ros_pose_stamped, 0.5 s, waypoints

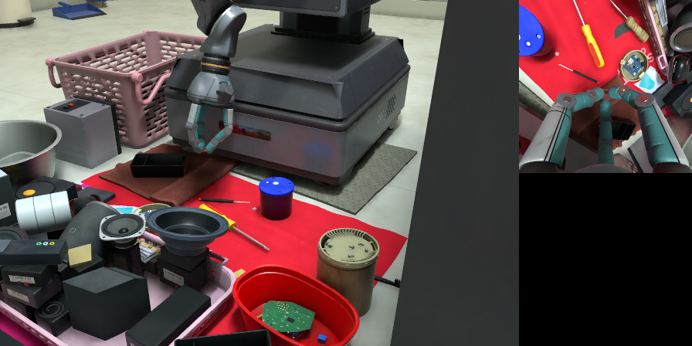R 405 -11 136, 32 -1 -95, 37 -92 14, 10, tips 0 -11 146, 12 7 147, -12 7 146. Camera 1149 551 562, -77 -44 -47, -50 87 0
pose: {position: {x: 0.4051, y: -0.0107, z: 0.1361}, orientation: {x: 0.966, y: 0.199, z: 0.160, w: 0.037}}
gripper: {position: 0.0103}
thumb: {thumb_x: 0.0000, thumb_y: -0.0114, thumb_z: 0.1463}
index: {index_x: 0.0119, index_y: 0.0069, index_z: 0.1465}
middle: {middle_x: -0.0122, middle_y: 0.0074, middle_z: 0.1460}

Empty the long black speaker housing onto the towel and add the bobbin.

pose: {position: {x: 0.3685, y: -0.1282, z: 0.1027}, orientation: {x: 0.999, y: 0.022, z: 0.043, w: 0.018}}
gripper: {position: 0.0000}
thumb: {thumb_x: 0.0000, thumb_y: -0.0067, thumb_z: 0.1442}
index: {index_x: 0.0040, index_y: 0.0028, index_z: 0.1426}
middle: {middle_x: -0.0055, middle_y: 0.0049, middle_z: 0.1429}
